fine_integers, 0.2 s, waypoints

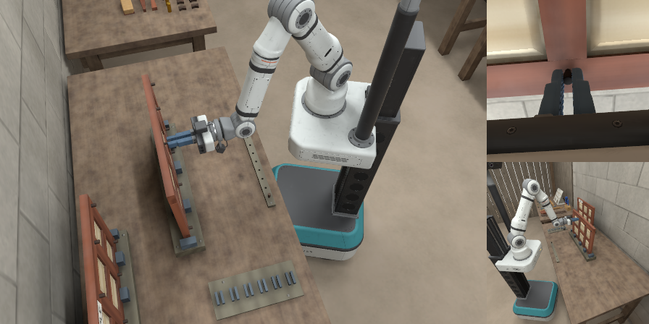R 519 377 312, 91 42 -4, -42 91 0, 9. Base. Camera 177 1111 1334, 9 -56 -82, -99 -16 0
51904,37733,31221,-3556,15825,3341,896,0,0,0

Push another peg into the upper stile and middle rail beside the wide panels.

52465,37936,31218,-3518,15970,3234,0,1,3,0
